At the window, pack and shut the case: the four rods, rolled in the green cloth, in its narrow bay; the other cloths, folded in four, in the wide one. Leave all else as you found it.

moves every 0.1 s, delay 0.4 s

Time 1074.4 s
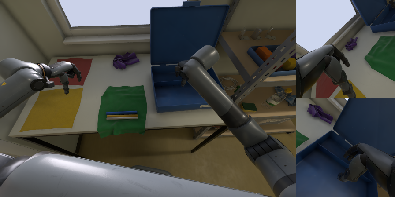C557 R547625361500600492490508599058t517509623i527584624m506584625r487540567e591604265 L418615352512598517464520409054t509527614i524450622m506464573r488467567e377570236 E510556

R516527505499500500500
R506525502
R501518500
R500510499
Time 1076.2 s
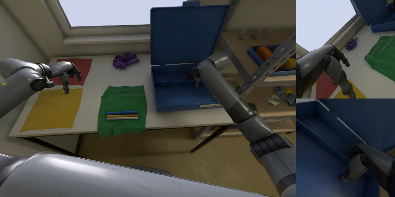C557 R566642367502598483490517598058t517509623i527584624m506584625r487540567e594601266 L418615352512598517464520409054t509527614i524450622m506464573r488467567e377570236 E510556

hold
hold
hold
hold
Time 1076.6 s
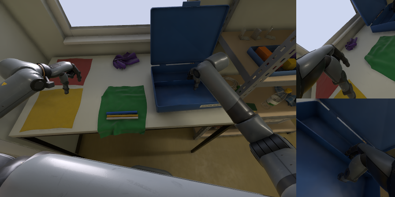C557 R566642367502599483490517598058t517509623i527584624m506584625r487540567e594601266 L418615352512598517464520409054t509528614i524450622m506464573r488467567e378570236 E510556

hold
R500501500
R500501501
R500501502i500499501
R500502503
R500502504
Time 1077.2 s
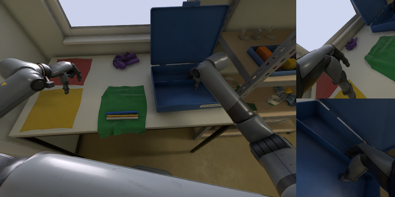C557 R566642367502598483490517598058t517509623i527584624m506584625r487540567e594601266 L418615352512598517464520409054t509528614i524450622m506464573r488467567e377570236 E510556

R500502503
R500501503m500501500
R500501503i500500499
R500502503m500502500
